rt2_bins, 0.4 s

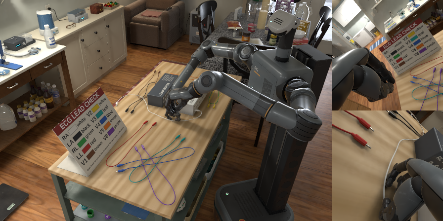R 477 -339 3, -13 10 -99, 54 -82 -16, 11, tips 17 27 108, 26 65 109, 6 44 75, -13 40 66. L 615 141 425, 16 -10 -98, -84 52 -19, 0, tips 16 -42 122, 24 -53 125, 6 -51 124, -13 -52 121. Base. Camera 905 1117 1129, -21 -80 -57, -97 25 0

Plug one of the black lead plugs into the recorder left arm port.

0 113 163 128 129 127 128 225 128 128 128 128 128 128 128 128 128 128 128 128 128 128 128 128 128 128 255 128 128 128 128 128 128 128 128 128 128 128 128 128 128 128
